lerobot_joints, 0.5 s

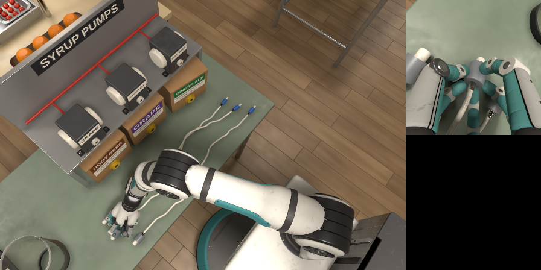R joints -22 82 81 -94 -35 136, 531 341 33, -2 60 -80, 96 -20 -18, 26, tips 0 -22 146, 26 -8 146, 12 18 145, -11 15 144, -19 -5 144. Torso joints 954. Base. Camera 245 256 1321, 21 -31 -93, -77 -64 4
{"j1.pos": -21.5, "j2.pos": 82.4, "j3.pos": 80.5, "j4.pos": -94.1, "j5.pos": -35.0, "j6.pos": 136.5, "grip.pos": 16, "thumb_x.pos": 0.0, "thumb_y.pos": -22.4, "thumb_z.pos": 146.0, "index_x.pos": 26.3, "index_y.pos": -8.1, "index_z.pos": 146.0, "middle_x.pos": 11.5, "middle_y.pos": 17.9, "middle_z.pos": 144.9, "ring_x.pos": -10.9, "ring_y.pos": 15.4, "ring_z.pos": 143.6, "little_x.pos": -19.2, "little_y.pos": -5.4, "little_z.pos": 143.7, "t1.pos": 953.9, "forward.pos": 0.0, "left.pos": 0.0, "turn_left.pos": 0.0}

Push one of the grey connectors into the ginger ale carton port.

{"j1.pos": -21.2, "j2.pos": 76.1, "j3.pos": 87.0, "j4.pos": -93.2, "j5.pos": -34.9, "j6.pos": 135.8, "grip.pos": 7, "thumb_x.pos": 0.0, "thumb_y.pos": -18.1, "thumb_z.pos": 143.5, "index_x.pos": 24.5, "index_y.pos": -8.1, "index_z.pos": 145.5, "middle_x.pos": 9.8, "middle_y.pos": 13.1, "middle_z.pos": 142.9, "ring_x.pos": -10.5, "ring_y.pos": 14.8, "ring_z.pos": 143.4, "little_x.pos": -19.0, "little_y.pos": -5.1, "little_z.pos": 143.7, "t1.pos": 954.0, "forward.pos": 0.0, "left.pos": 0.1, "turn_left.pos": 0.0}
